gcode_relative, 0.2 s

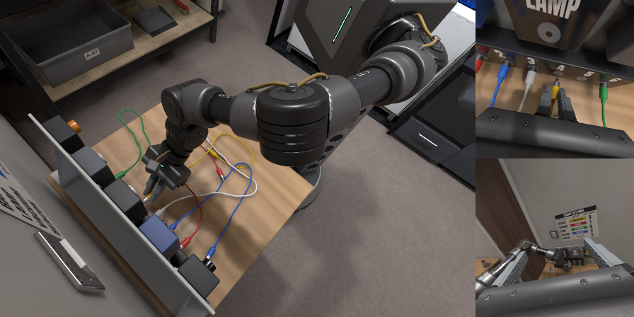R 410 -43 544, 57 82 -7, 81 -58 -8, 110. L 660 331 48, 50 34 -79, 56 -83 0, 13. Base. Camera 592 605 699, -23 -45 -86, -96 23 14

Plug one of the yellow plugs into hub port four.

T2 G91 G1 X5.2 Y3.1 Z-0.1 A0.0 B0.0 C0.0 S0.4
